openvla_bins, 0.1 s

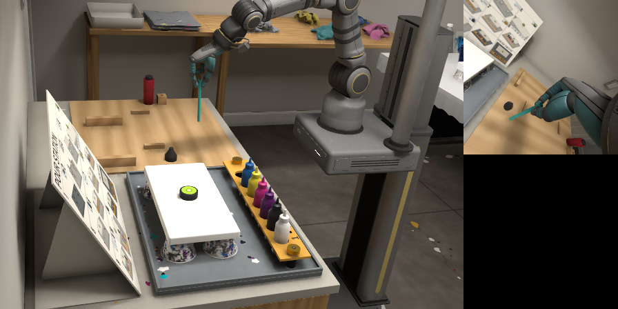R -83 -189 1478, -10 88 46, -99 -5 -12, 0, tips 13 33 104, 13 49 105, 5 38 52. Base. Camera 741, 10 -89 -45

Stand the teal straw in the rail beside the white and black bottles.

137 135 113 129 120 125 0 128 128 128 128 128 128 128 128 128 128 128 128
